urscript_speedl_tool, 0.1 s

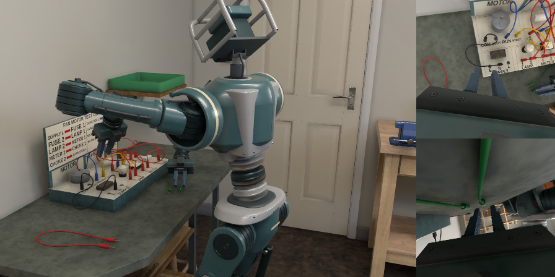R -108 671 1694, 1 50 -86, 100 0 0, 22. L -363 469 1485, -32 90 29, 67 0 74, 25. Base. Camera 701, 0 27 96, 100 -1 0

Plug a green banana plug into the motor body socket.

speedl(in_tool([0.042, -0.005, 0.035, 0.00, 0.00, 0.00]), a=5) # right
rq_move(203) # right
speedl(in_tool([0.000, 0.000, 0.000, 0.00, 0.00, 0.00]), a=5) # left
rq_move(196) # left
set_base([0.000, 0.000, 0.00])
